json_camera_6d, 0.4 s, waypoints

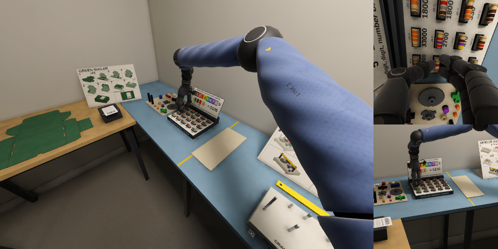R -21 -118 923, -9 83 55, -73 32 -60, 4, tips 0 -11 176, 15 15 178, -15 15 178. Camera 540, 0 -78 -62
{"arm": {"position": [-0.021, -0.118, 0.923], "rotation": [0.674, 0.461, -0.576, -0.732, 0.319, -0.602], "gripper": 0.004, "thumb": [0.000, -0.011, 0.176], "index": [0.015, 0.015, 0.178], "middle": [-0.015, 0.015, 0.178]}}

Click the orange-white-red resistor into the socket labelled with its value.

{"arm": {"position": [-0.022, -0.122, 0.920], "rotation": [0.674, 0.463, -0.576, -0.733, 0.320, -0.601], "gripper": 0.000, "thumb": [0.000, -0.012, 0.176], "index": [0.015, 0.016, 0.178], "middle": [-0.015, 0.015, 0.178]}}
